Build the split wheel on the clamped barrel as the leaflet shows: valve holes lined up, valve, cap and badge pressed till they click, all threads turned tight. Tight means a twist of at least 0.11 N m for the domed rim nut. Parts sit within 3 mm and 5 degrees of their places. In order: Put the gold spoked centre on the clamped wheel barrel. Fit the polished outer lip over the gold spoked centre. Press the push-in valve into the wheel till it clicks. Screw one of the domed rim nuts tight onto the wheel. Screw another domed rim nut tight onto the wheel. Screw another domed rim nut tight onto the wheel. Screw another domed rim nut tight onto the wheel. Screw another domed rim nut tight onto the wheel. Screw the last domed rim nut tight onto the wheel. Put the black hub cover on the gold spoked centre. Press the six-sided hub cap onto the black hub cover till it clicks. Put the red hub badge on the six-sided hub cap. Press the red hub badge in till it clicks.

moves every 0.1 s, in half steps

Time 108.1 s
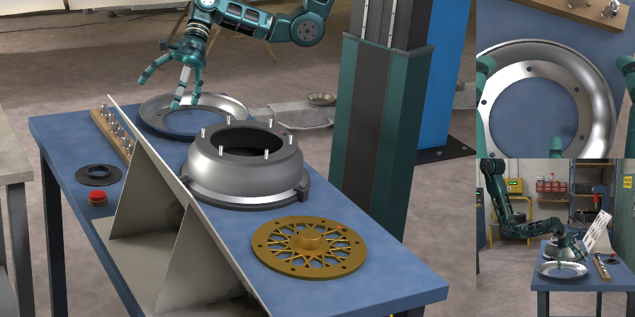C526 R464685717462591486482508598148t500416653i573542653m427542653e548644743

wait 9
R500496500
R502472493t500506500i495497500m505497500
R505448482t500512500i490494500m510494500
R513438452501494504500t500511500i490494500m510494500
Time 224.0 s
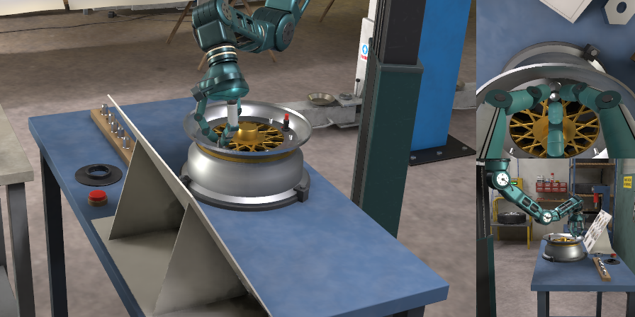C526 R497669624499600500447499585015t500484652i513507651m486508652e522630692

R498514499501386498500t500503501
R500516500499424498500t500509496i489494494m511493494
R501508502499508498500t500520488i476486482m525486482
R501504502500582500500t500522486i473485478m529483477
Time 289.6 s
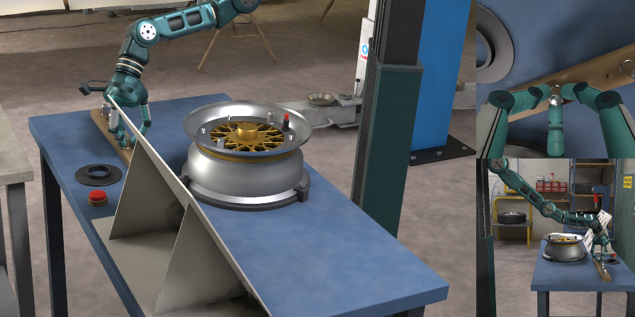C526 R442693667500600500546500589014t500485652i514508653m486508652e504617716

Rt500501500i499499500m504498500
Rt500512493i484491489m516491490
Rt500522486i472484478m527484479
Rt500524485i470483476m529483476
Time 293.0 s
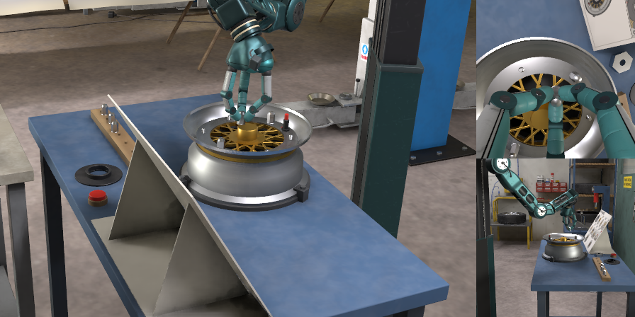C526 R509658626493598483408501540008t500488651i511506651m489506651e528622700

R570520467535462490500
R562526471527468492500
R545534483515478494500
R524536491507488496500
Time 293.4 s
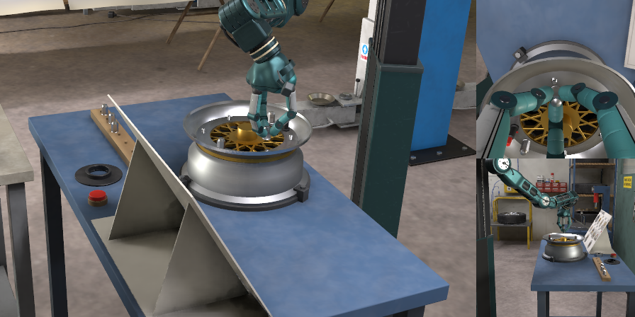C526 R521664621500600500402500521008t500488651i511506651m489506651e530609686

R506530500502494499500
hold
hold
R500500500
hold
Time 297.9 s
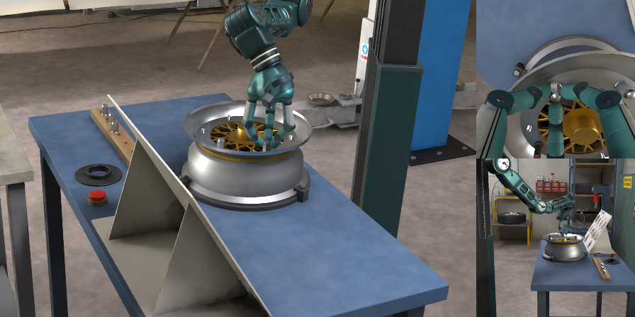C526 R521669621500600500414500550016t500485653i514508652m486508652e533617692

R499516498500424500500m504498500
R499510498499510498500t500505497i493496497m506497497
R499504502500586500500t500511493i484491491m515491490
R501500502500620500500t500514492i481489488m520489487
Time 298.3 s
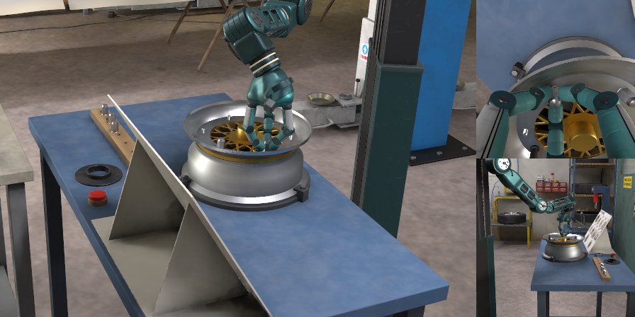C526 R520671621500600501423500564010t500487652i511506651m488507652e532616691

R501498502500626500500t500516491i481489488m521488486
R502498501500626500500t500520488i476486482m525485481
R502494499498608501500t500513493i485491490m516491490
R502486499496560501500t500502499i498499499m503498499
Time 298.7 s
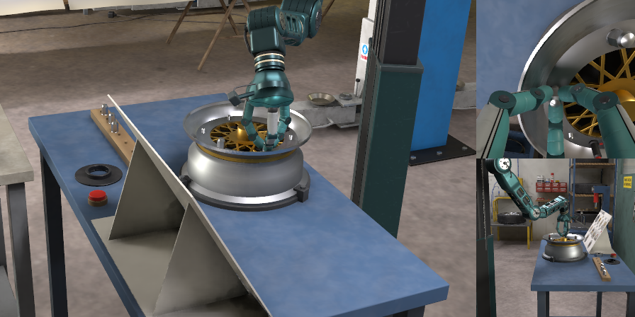C526 R520671621501600501491499600010t500487651i511506651m488507651e540626699

R502482499499502502500t500499500i501501500m499501500
R502482499499440502500t500498500i501501500m498501500
R500490500500398500500t500498500i501500499
R498498501500380500500t500497500i502501500m497501500
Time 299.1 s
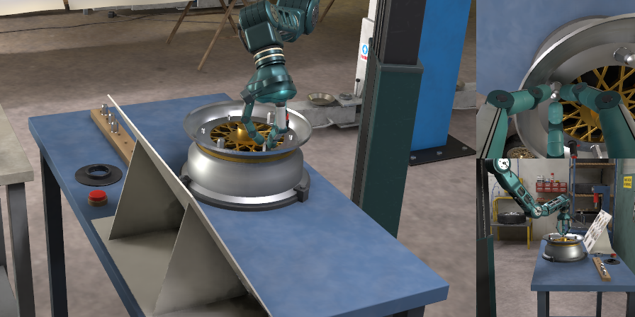C526 R521668621500600501447499585014t500485652i513507651m486508652e537623697

R498502499499380498500t500502501i499499501m503498501
R499510498499386498500t500509496i490494495m511493494
R501516498499406498500t500500501i500500501m501500501
R500512500500484500500t500504498i496498498m506497497
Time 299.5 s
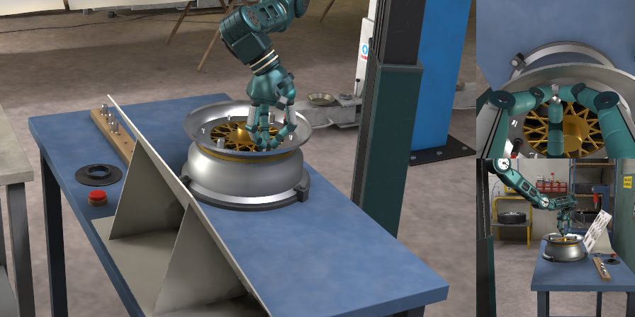C526 R521670621500600500404500530013t500486652i512507651m486508652e531610687

R498510501500568500500t500514493i483490490m520488488
R500506500500614500500t500525485i471483477m532481475
R501502502500626500500t500525484i470483476m533481473
R501502502500626500500t500523486i472484478m531482476
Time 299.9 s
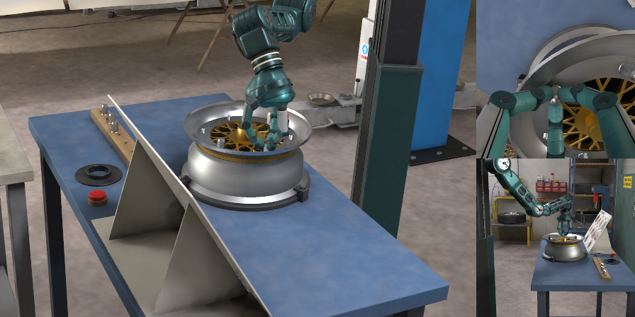C526 R520671621500600501452500588008t500488651i510506651m488507651e535621696

R502502499500618500500t500522487i474485480m528484478
R502502499498578501500t500521487i475486481m527484479
Rt500520488i476486482m526485480
Rt500519489i476487483m526485481
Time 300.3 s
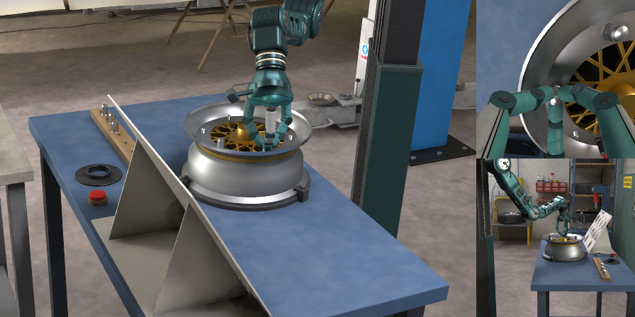C526 R520671621501600500494500600009t500488651i510506651m488507652e540626700

Ri477487483
R502500499t500514492i482490488m520489487
R502494499t500505498i493496497m507496497
R502488499500492500500t500499500i501500500m499500500
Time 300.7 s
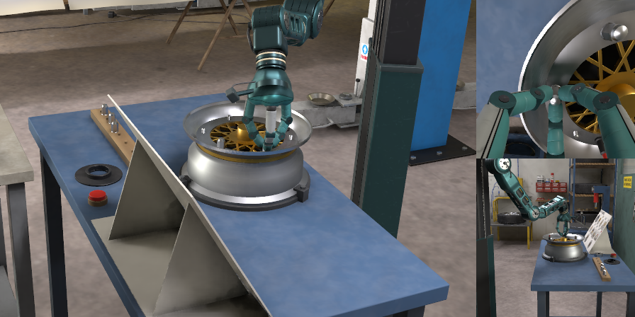C526 R520670621501600500494500600011t500487652i511506652m488507652e541626700

R502486499500452500500t500499500
R500486500500408500500t500499499i501500499m499501499
R498492501498382501500t500498500i500500499m498501500
R498500499498378501500i501501501m501499501
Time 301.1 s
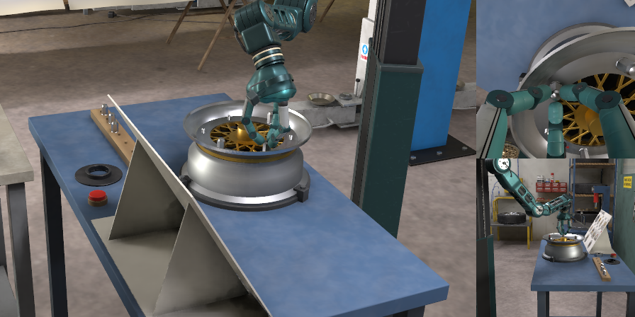C526 R521668622500600500435500576014t500485651i513507651m486508652e536622696

R497508497499384498500t500504499i494497498m507496497
R499514498499392498500t500517492i479488487m522487486
R502512499499458498500t500527483i467481473m533481472
R500510500500546500500t500527481i468481471m534480469
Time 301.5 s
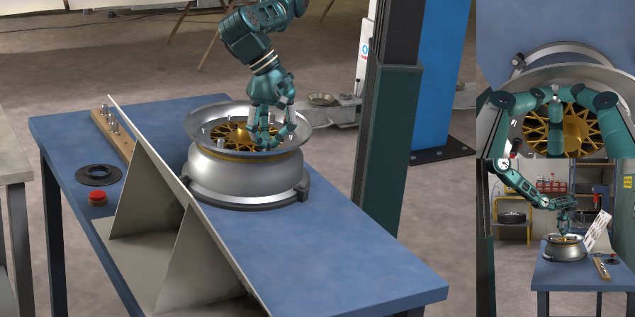C526 R521669621501600500407501536008t500488650i510506650m489507651e530610687

R500510500502606501500t500525483i469482473m533481471
R500512500502624501500m533481471
R500512500500628500500m532482472
R500512500500626500500t500522486i472484477m529483476
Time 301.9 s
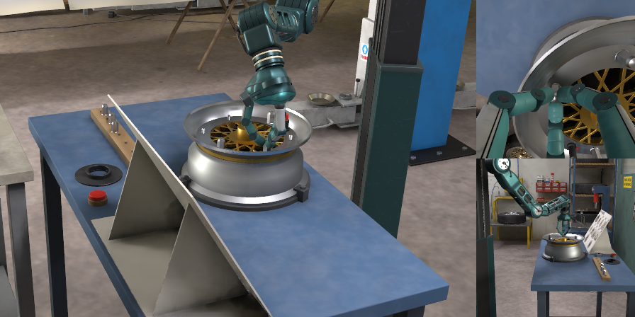C526 R520669621500600500466500594006t500489650i509505650m489506650e537623697

R502506499498590501500t500510494i486492491m515492491
R502498499t500499500i499500500m501500500
R502496499500478500500t500499500i501500500m499500500
R500494500500422500500t500499500i501500500m499501500
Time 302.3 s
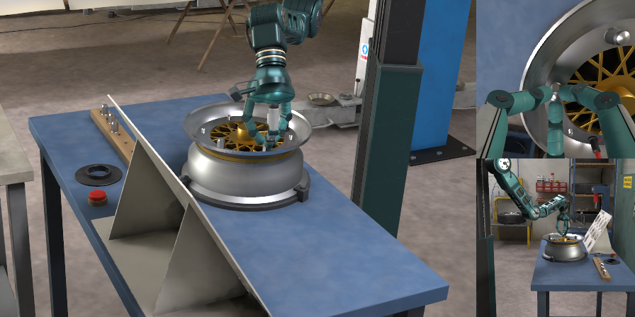C526 R521669621501600501478499598011t500487650i512507651m488507651e540626699

R499496498498388501500t500498500i501500499m498501500
R498498499498378501500t500495502i503501501m498501501
R499504498500382500500t500497502i500500501m499500501
R499512498499388498500t500503499i495497498m505497498
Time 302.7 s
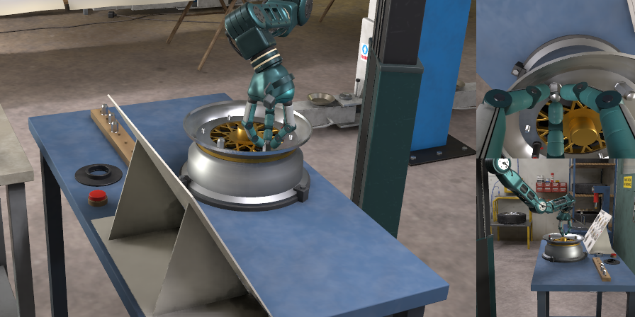C526 R521669621499600501413499549015t500483652i513508652m487508652e533616691

R499514498499432498500t500506498i493496497m507496497
R499508498499520498500t500506498i492495496m508495496
R500504500500592500500t500505498m509495495
R501504502500622500500t500506498i492496496m510494495
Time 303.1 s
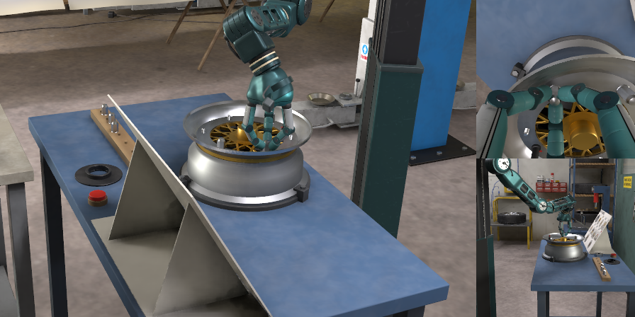C526 R520670621500600501424500565011t500486651i511506651m488507651e532616691

R502504501500626500500t500507497i491495495m511494494
R502504499501628502500i490494494m512493493
R502500499498604501500t500504498i494497497m506496497
R502492499496558501500t500500499i499500500m501500500
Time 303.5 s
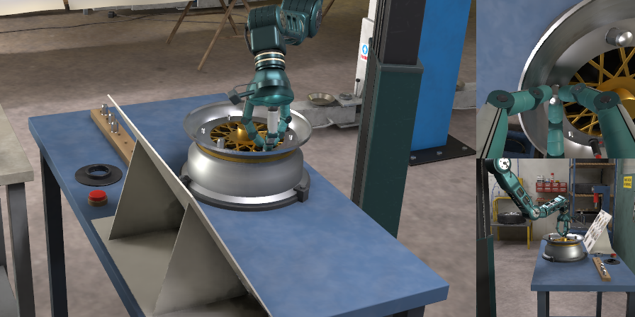C526 R520670622501600501491499600011t500486651i511506651m488507651e540625699

R501488498498498501500t500499500i501500500m499501500
R501488498499436502500t500498500i501501500m499501500
R500492500498396501500t500498500i501501499m498501499
R498496501498380501500t500498500m498501500
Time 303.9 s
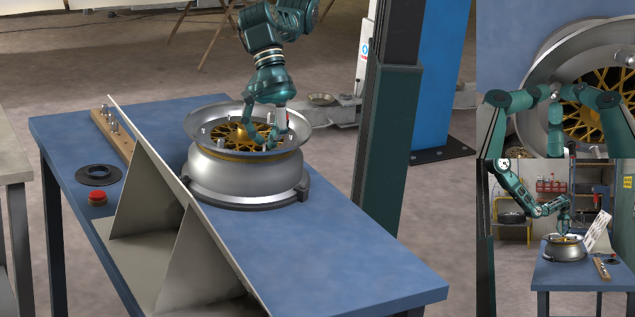C526 R521669622500600501446500584015t500484651i513508651m486508651e537623697

R498502499499380498500t500502501i502501501m502499501
R499510496499386498500i503502502m501499502
R501516498499410498500m502499501
R500510500498492501500t500505498i492496497m507496496
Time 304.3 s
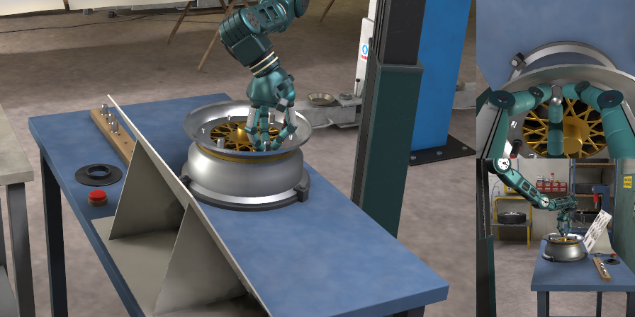C526 R521671621500600500404500529016t500486652i516509652m486508653e530610687

R498504501500574500500t500516490i477486485m523487484
R499500502500618500500t500524484i469482475m532482474
R500498500500626500500t500525483i471483475m532482473
R502498499498624501500t500526482i470482474m533481471
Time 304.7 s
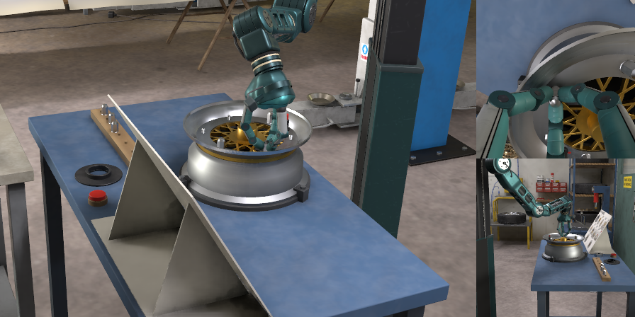C526 R520671621501600501454499589008t500488650i510506650m488507651e536622696

R502496499498612501500t500519488i477487483m525485481
R502488499498570501500t500506497i493496496m508495496
R502482499t500499500i501500500m499500500
R502484499499504502500t500499500m499501500
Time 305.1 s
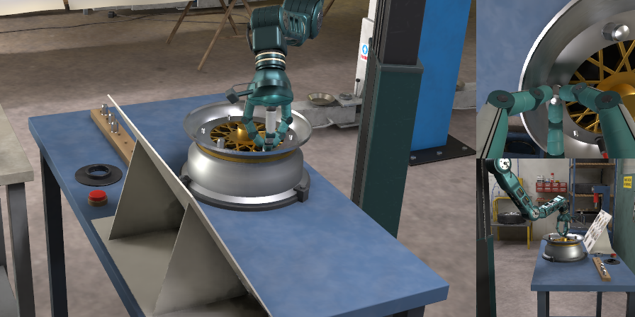C526 R520670621501600500494500600012t500487651i513507651m487508652e540626700

R500488500t500498500i501500499m499501499
Rt500497500i501500499m499501499
hold
R500502500t500498500m498501500
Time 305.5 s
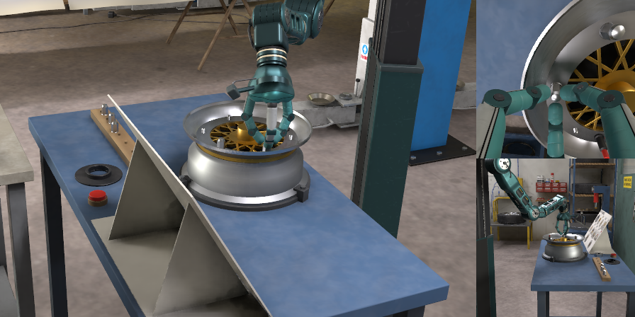C526 R521669621500600500494500600015t500484651i513508650m486508651e541626700

Rt500497501i503502501m498501501
Ri503502502m497501501
R501502502t500497501i503502502
Rt500498501i502501502m498501501
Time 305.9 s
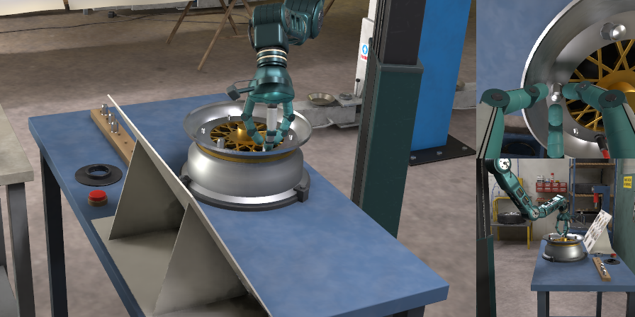C526 R521669621500600500494500600022t500481652i516509652m483510652e541626700

Ri502501501
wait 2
R500498500500470500500
R500496500500424500500
R498496501500390500500
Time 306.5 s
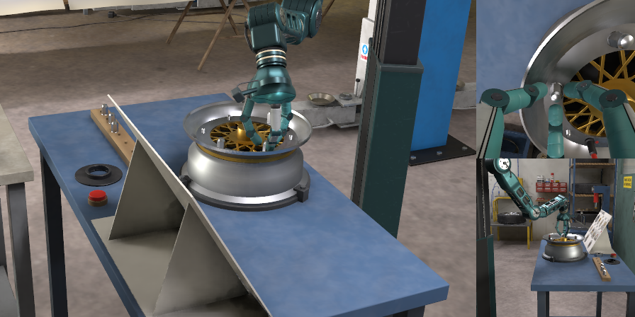C526 R521669621500600501471499596024t500480652i518510653m482510652e539625698

R498498499500378500500i499500500
R499504498499380498500t500504500i495497500m504497500
R499512498499386498500
R502514499499426498500t500505500i495497500m505497500
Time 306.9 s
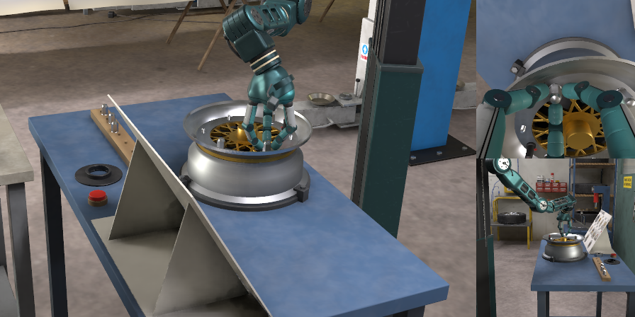C526 R520670621499600500409499541018t500483652i515508653m485509653e531613689

R502506499499512498500t500504500m504498500
R500502500500586500500t500505498i492495496m508495496
R501500502500618500500t500513493i482490488m519489488
R501500502500624500500t500515491i480489486m521488485
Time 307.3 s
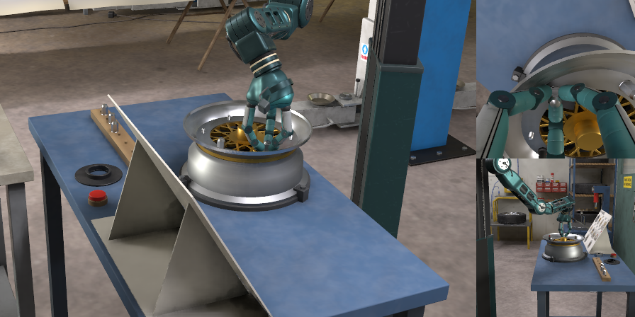C526 R520671621500600501431499572011t500486652i511506652m488507652e534619694

R502498499500624500500
R502494499498606501500t500509495i488493493m512493493
R502486499496560501500t500501500i498499500m502499500
R502482499499502502500t500499500i501501500m499501500
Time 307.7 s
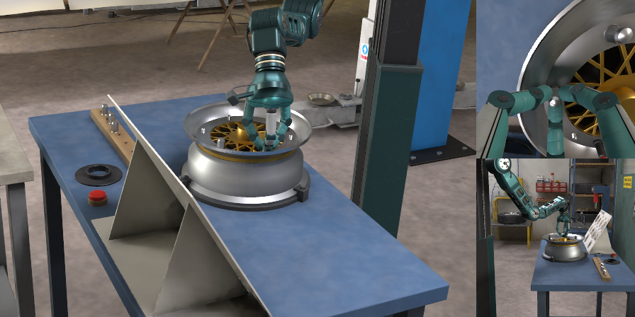C526 R520671621501600500493500600011t500486651i511506652m488507652e540626700

R502482499501440502500t500498500i501501500m499501500
R500490500500398500500t500498500i501501499m498501500
R499498498500380500500t500497500i501501499m497502500
R498502499499378498500t500503501i500500501m502499500
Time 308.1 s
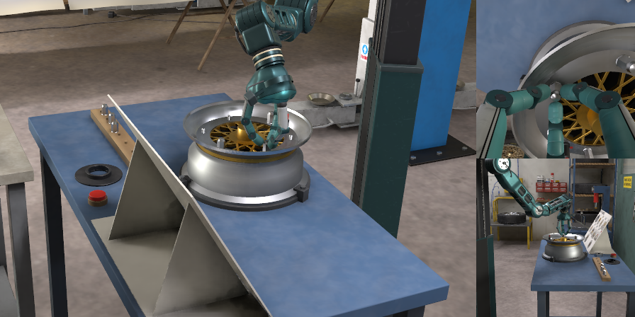C526 R521669621500600501438499579016t500484652i514508652m486508652e535621695

R498510499499384498500t500505498i492495496m509495496
R500516500499406498500t500506498i490495496m510494496
R502512499500484500500t500507497i490494495m510494495
R500508500500568500500t500507497m511493494
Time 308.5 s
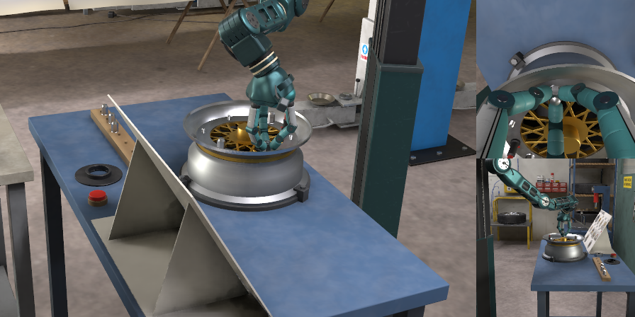C526 R520670621500600500406500534011t500486651i511506651m487507652e531611687

R500506500500614500500i490494495m512493493
R501506502500626500500t500508496i489494494m513492493
R502508499500628500500t500509495i488493493m514492492
R502506499500620500500t500507497i490494495m511493494
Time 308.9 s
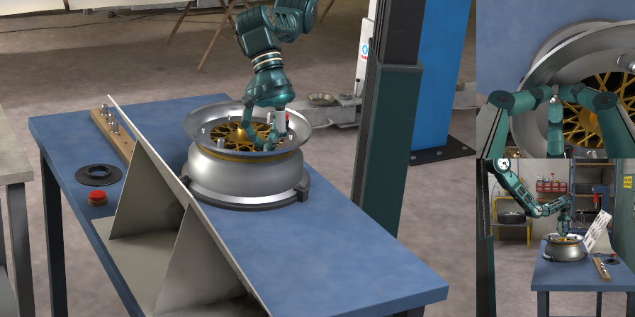C526 R520670621500600501462499592010t500487651i511506651m488507652e537624697

R502498499498576501500t500502499i497498498m504498498
R502492499498522501500t500499500i501500500m499500500
R502490499498458501500t500499500i501501500m499501500
R502490499498410501500t500498500i501501500m498501500
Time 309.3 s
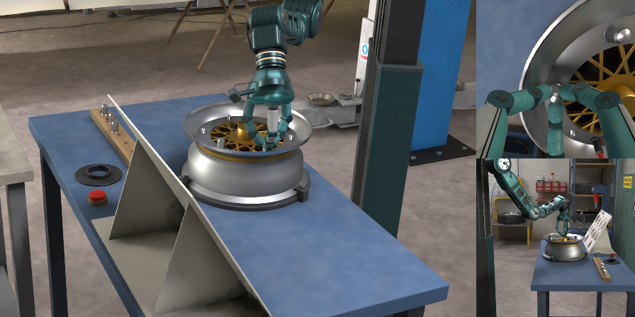C526 R521670621501600501481500598014t500485651i513508652m487508652e539625699

R500494500498384501500t500497500i501501499m498501500
R498498499500378500500t500501501i501500500m501499501
R497508497500384500500t500505498i493496497m507496497
R499516496499392498500t500517491i478487486m522487486
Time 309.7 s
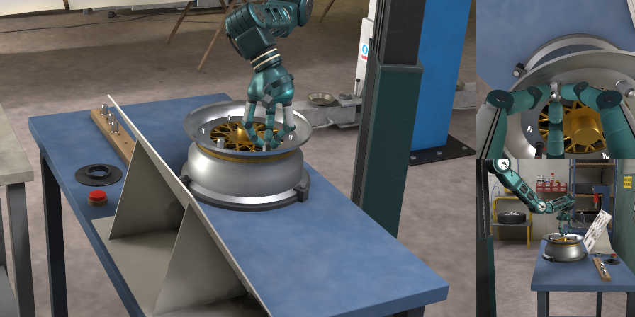C526 R521669621500600501415499552013t500485652i513508651m487507652e532615690

R499514498499458498500t500527483i466481473m533481472
R500508500500546500500t500528481i466480469m535480467
R500508500501606502500t500527482i467481470m535480468
R500506500501624502500m535480469
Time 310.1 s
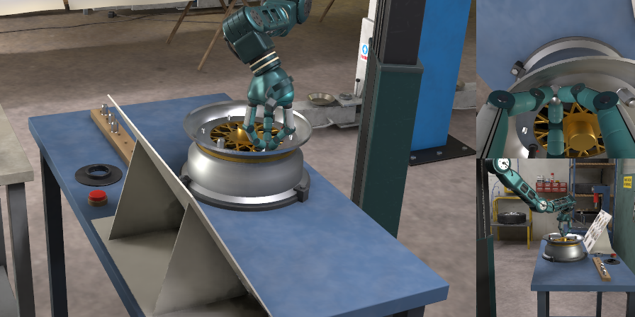C526 R520670621500600501421500562008t500488650i510506650m489506650e533617692

R500506500500628500500
R502506499498626501500t500524484i469482474m532481473
R502500499498590501500t500512494i485491491m516491490
R502494499t500499500i499500500m500500501
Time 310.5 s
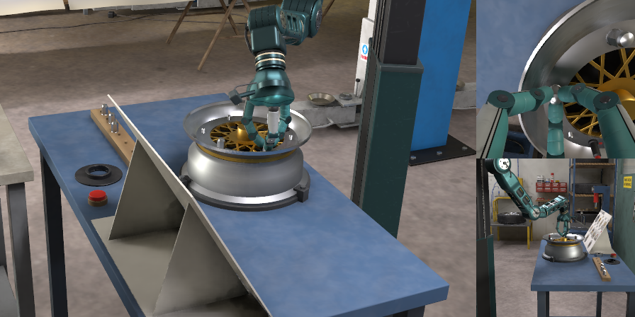C526 R520670621501600501489499599009t500487650i510506650m489507651e540626699

R502490499498478501500t500499500i501500500m499500500
R502490499498422501500t500499499i501500499m499501499
R500492500498388501500t500499500i500500499m499501499
R498496499498378501500t500496502i502501501m498501501
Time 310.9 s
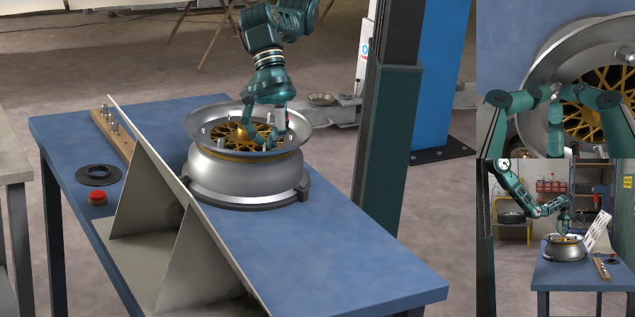C526 R521669622500600501449499586013t500486650i513507651m487507651e536622696

R498506499498382501500i503502502m501500502
R499514496499388498500t500497502
R501514498499410498500t500499500i501500500m501500500
R502506499499452498500t500512495i486492492m513493492
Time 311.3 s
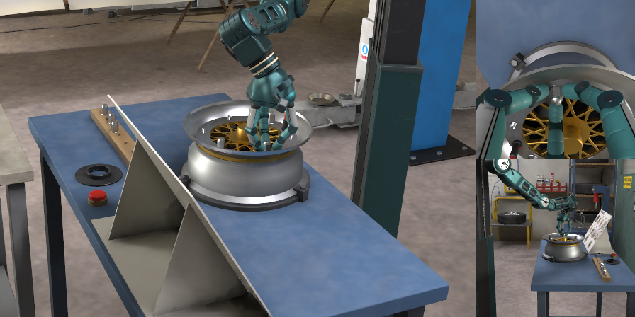C526 R521671621500600500403500526018t500482653i515509652m486508653e530609686

Rt500524487i471484480m528484479
Rt500530480i464479468m536479467
R500498500500500500500t500525483i467481472m533481470
Rt500519488i473485480m527484479
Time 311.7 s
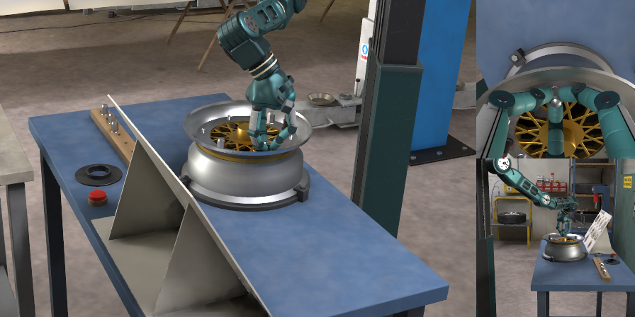C526 R521672621501600500402501520008t500488650i511506650m489506651e530607685

Rt500517490i475486482m525485481
hold
hold
R499496498
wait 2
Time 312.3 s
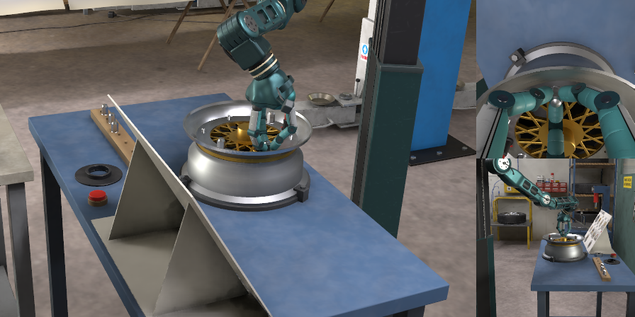C526 R521671621501600500402501520009t500488650i511506650m489507651e529607685

R498496499499544502500t500521487i472484478m529484477
R498496499501590502500t500525484i467482472m533481471
R498496501500616500500t500526482i467481470m535480468
R500496500498622501500
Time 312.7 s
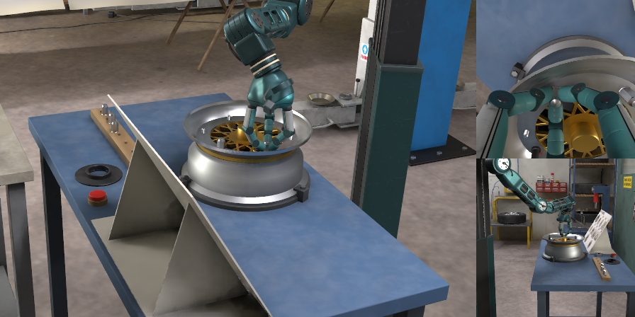C526 R521671621500600501424499565008t500488650i511506650m489507651e533618693

R500496500498622501500
R500494500498620501500t500522486i470483476m531483475
R500488500498582501500t500510495i486492492m514492492
R502482499498532501500t500499500i500500501m500500501
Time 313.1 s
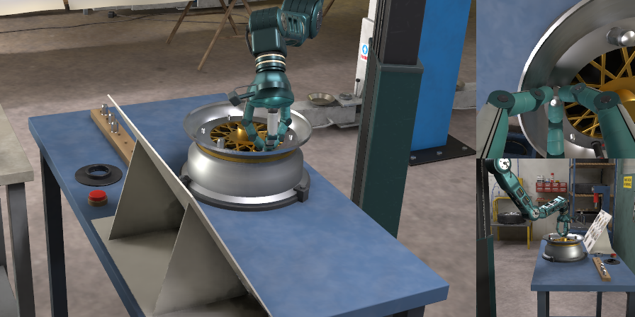C526 R520671621501600500491500600009t500488650i511506651m488507651e540626700

R500480500500468500500t500499500i501500500m499500500
R500482500500416500500t500498500i501500499m499500499
R501494502500384500500t500497500i500500498m499500498
R501504502500376500500t500497502i501501501m500500501
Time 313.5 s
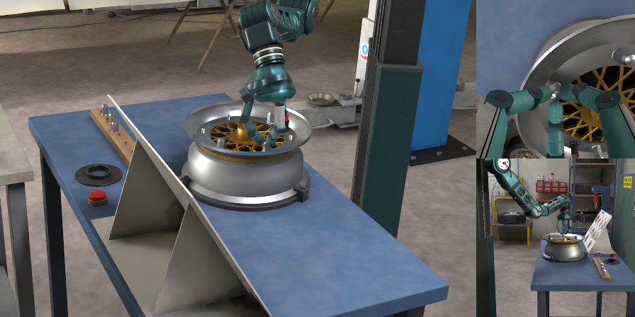C526 R520668621499600500449500586013t500486650i512507650m487508651e536622696

R500510500501378498500t500500502i499500502m502499501
R500516500501384498500m502499501
R502514501501440498500t500499501i501500501m501500500
R502510501499530498500t500504497i494497496m509495495
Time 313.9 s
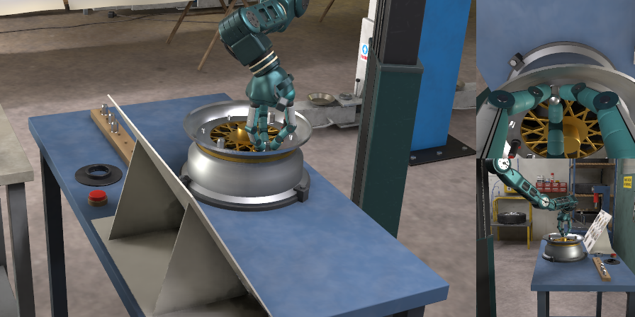C526 R520670621500600500405500531015t500484653i512507652m485508653e530610687

R501506504500596500500t500508497i491495495m512493494
R503502503500620500500t500508497i491495495m513493494
R502500501500626500500t500508497i492495496m512493494
R504500499500626500500t500509496i491495495m513493493
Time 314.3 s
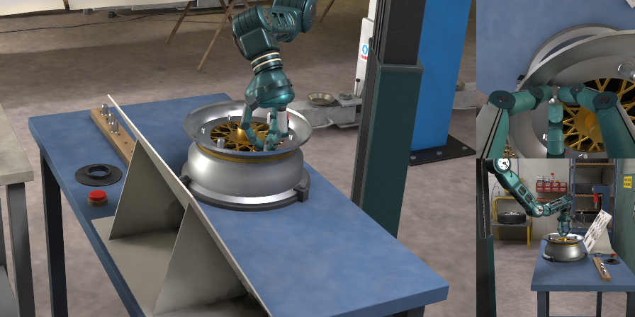C526 R520671621500600501452499588010t500486652i510506651m487507652e537623697

R504496499498598499500t500504498i495497498m506496497
R504488499498550501500t500499500i500500499m500500499
R503484497500488500500i501500500m499501500
R502486499501428502500t500498500i501500499m498501500
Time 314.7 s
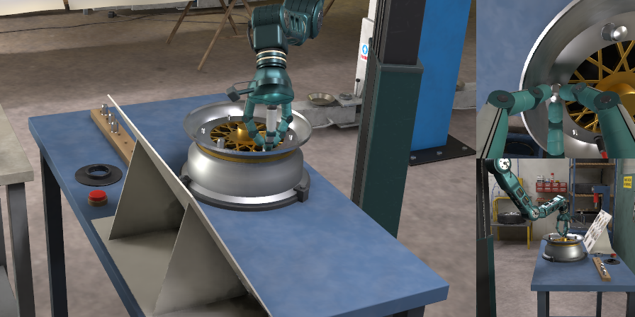C526 R521669621500600500489500599013t500485652i512507652m487508652e540626699

R498496501500392500500t500497500i501500499m498501500
R498500501500378500500t500496500i502501499m497502500
R498504499499380498500t500501500i501501501m501499499
R500512500499386498500t500509496i491495496m512493494
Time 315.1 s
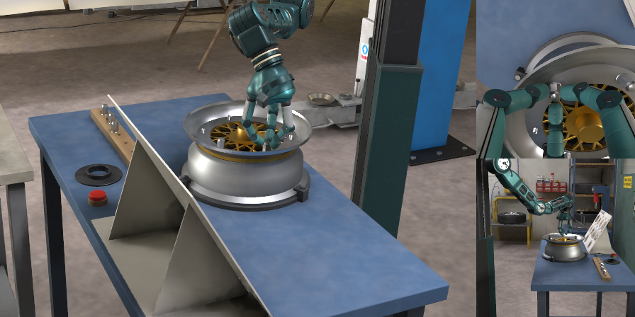C526 R520669621499600500420499560018t500482652i513508651m485509652e533617692

R502514499499418498500t500502500i500500501m503499500
R502510499499502498500t500501500i499499500m502499499
R500508500500580500500t500512494i484491490m518490489
R501504502500618500500t500525485i471483476m531482475
